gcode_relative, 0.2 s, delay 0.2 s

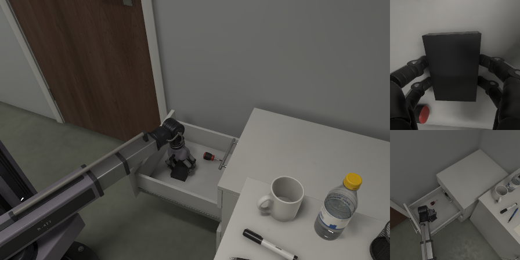R 351 640 334, 8 0 -100, -100 0 -8, 66, tips 18 -43 147, 18 39 147, -18 40 146, -18 -42 147. Camera 811 -127 1485, -31 63 -71, 91 41 -4

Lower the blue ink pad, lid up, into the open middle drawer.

G91 G1 X0.0 Y0.0 Z0.0 A0.0 B0.0 C0.0 S74.1
M100 (thumb) 0.0 -4.8 0.0
M100 (index) 0.0 4.8 0.0
M100 (middle) 0.0 3.3 0.0
M100 (ring) 0.0 -3.5 -0.1
